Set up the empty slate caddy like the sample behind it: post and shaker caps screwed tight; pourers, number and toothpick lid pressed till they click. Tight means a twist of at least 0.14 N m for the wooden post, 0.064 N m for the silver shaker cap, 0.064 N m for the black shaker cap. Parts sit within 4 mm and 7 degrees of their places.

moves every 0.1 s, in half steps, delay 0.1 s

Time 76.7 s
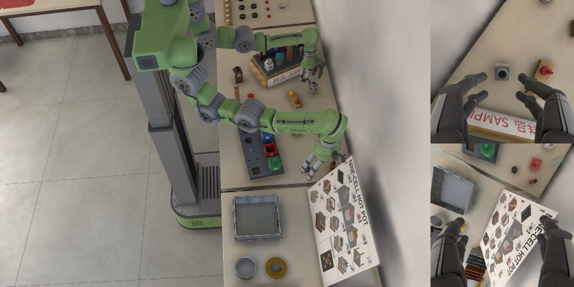C554 R565817447500600500588500547126t518426647i518574647m482574647r482426647e501781481 L579878612509599489424500435053t518534647i518466647m482466647r482534646e496807612

hold
hold
L498498502
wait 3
L496516502t500499500i500501500m500501500r500499500
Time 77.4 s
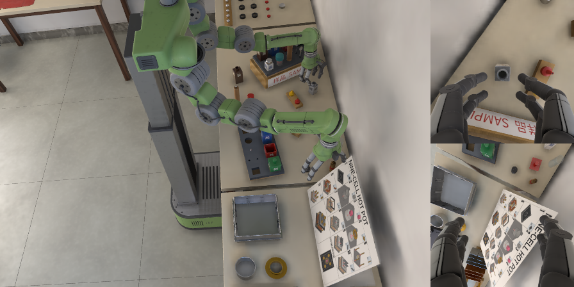C554 R565817447500600500588500547126t518426647i518574647m482574647r482426647e501781481 L579878612509599489424500435053t518534647i518466647m482466647r482534646e497807612

L496534502t500495499i500507499m500507499r500493499
L496540500t500498500i500502500m500502500r500498500
L498534500t500497500i500504500m500504500r500496500
L498526502t500493499i500511498m500510498r500490498
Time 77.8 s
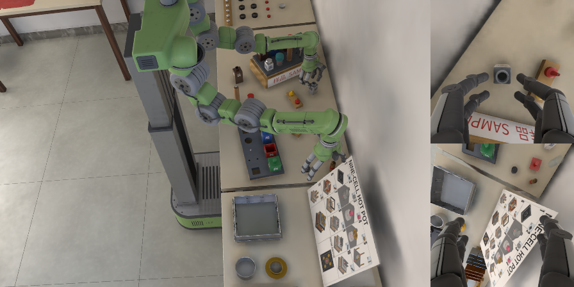C554 R565817447500600500588500547126t518426647i518574647m482574647r482426647e501781481 L579884612509599489424500435046t518531646i518469646m482470646r482530646e497808612

L498518502t500499500i500499500m500500501r500501500
L498508502i500497501m500497501r500503501
Li500494501
hold
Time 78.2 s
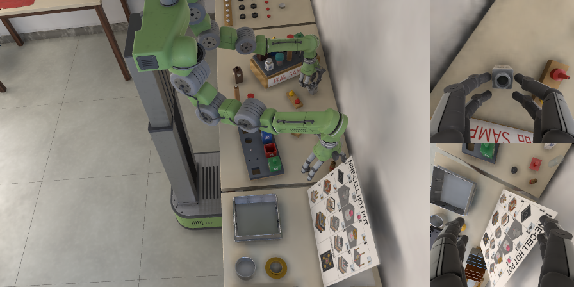C554 R565817447500600500588500547126t518426647i518574647m482574647r482426647e501781481 L579888612509599489424500435042t518529646i518471646m482472647r482528646e498809612

Lr500501500
Lt500498501i500503500m500504500r500497500
Lt500492501i500509500m500510500r500491500
Lt500488500i500512500m500513500r500488500
Lt500494500i500505500m500505500r500495500
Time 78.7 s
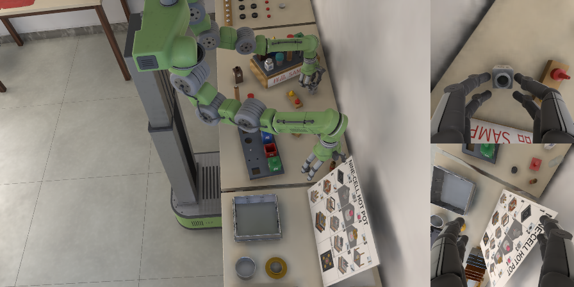C554 R565817447500600500588500547126t518426647i518574647m482574647r482426647e501781481 L579888612509599489424500435036t518525647i518474647m482475647r482526647e498809612

Lt500496498i500506498m500506498r500494498
Lt500492496i500513495m500510495r500490496
Lt500487495i500519493m500516493r500484494
L498494500m500513495
